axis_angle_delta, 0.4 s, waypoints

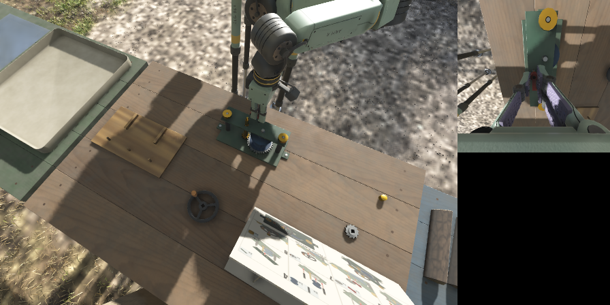R 610 83 959, 0 0 -100, 98 -20 0, 11. Base. Camera 989 116 1496, -39 -14 -91, -29 96 -2

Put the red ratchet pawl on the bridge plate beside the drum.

position: 0.0 0.1 -2.2; rotation: -0.83 -0.21 -0.52 0.1; gripper: 0.0
base: 0.0 0.0 0.0
